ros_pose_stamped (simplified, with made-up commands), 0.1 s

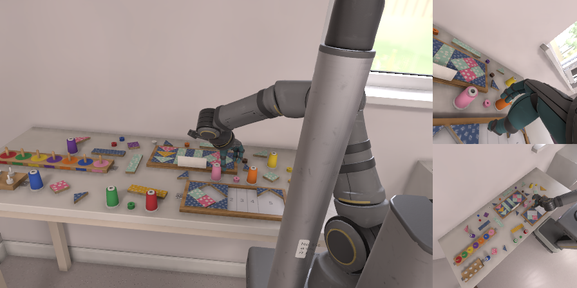R 424 247 94, 8 -6 -99, 79 -60 10, 47, tips 13 9 105, 20 69 106, 6 69 105. Base. Camera -373 271 567, 89 3 -46, 7 -100 7
pose: {position: {x: 0.4238, y: 0.2470, z: 0.0936}, orientation: {x: 0.895, y: 0.443, z: 0.024, w: 0.047}}
gripper: {position: 0.0473}
thumb: {thumb_x: 0.0128, thumb_y: 0.0093, thumb_z: 0.1050}
index: {index_x: 0.0203, index_y: 0.0690, index_z: 0.1056}
middle: {middle_x: 0.0058, middle_y: 0.0695, middle_z: 0.1053}
base: {forward: 0.0000, left: 0.0000, turn_left: 0.000}

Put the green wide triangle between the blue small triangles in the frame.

pose: {position: {x: 0.4591, y: 0.2264, z: 0.0946}, orientation: {x: 0.847, y: 0.530, z: 0.025, w: 0.040}}
gripper: {position: 0.0474}
thumb: {thumb_x: 0.0129, thumb_y: 0.0091, thumb_z: 0.1050}
index: {index_x: 0.0203, index_y: 0.0693, index_z: 0.1056}
middle: {middle_x: 0.0057, middle_y: 0.0697, middle_z: 0.1054}
base: {forward: 0.0000, left: -0.0001, turn_left: 0.000}
